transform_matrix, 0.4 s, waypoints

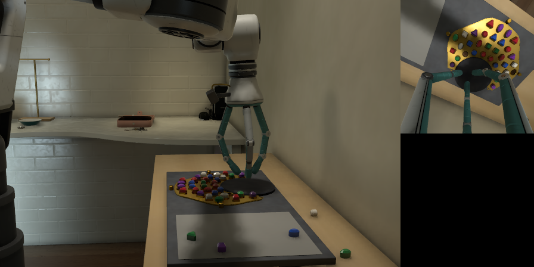R 515 157 61, 6 1 -100, -11 99 0, 28, tips 0 -21 199, 18 10 200, -17 10 200. Base. Camera 468 -741 301, -6 98 -17, 100 6 0
matrix: -0.992 -0.113 0.060 0.515 -0.113 0.994 0.007 0.157 -0.061 0.000 -0.998 0.061; gripper: 0.028; thumb: 0.000 -0.021 0.199; index: 0.018 0.010 0.200; middle: -0.017 0.010 0.200
base: 0.000 0.000 0.000

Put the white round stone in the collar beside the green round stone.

matrix: -0.978 -0.109 0.176 0.627 -0.107 0.994 0.021 0.057 -0.177 0.002 -0.984 0.041; gripper: 0.029; index: 0.018 0.010 0.199; middle: -0.018 0.010 0.200
